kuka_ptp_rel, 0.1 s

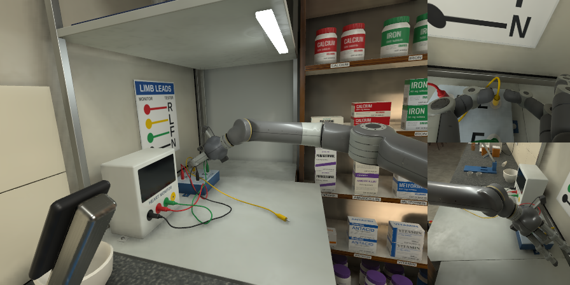R joints 11 79 84 52 -73 38 60, 919 375 84, 56 66 -50, 78 -62 6, 15, tips 0 -20 158, 30 112 167, 0 18 160, -30 122 159. Torso joints 641. Base. Camera -29 563 352, 94 -29 -19, -30 -95 -6

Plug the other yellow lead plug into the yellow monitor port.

GRIP(14.4)
